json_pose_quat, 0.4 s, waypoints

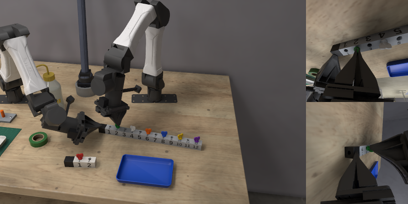R 280 88 32, -17 88 -45, -7 44 89, 0. L 286 162 47, 18 -18 -97, 74 68 1, 2. Camera 1117 256 710, -82 3 -57, 3 100 1
{"right": {"position": [0.280, 0.088, 0.032], "rotation": [0.055, 0.077, -0.847, -0.522], "gripper": 0.000}, "left": {"position": [0.286, 0.162, 0.047], "rotation": [0.119, 0.399, 0.908, -0.049], "gripper": 0.002}}

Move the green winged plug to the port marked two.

{"right": {"rotation": [0.055, 0.078, -0.847, -0.523]}, "left": {"position": [0.290, 0.163, 0.047], "rotation": [0.083, 0.755, 0.644, -0.092], "gripper": 0.000}}
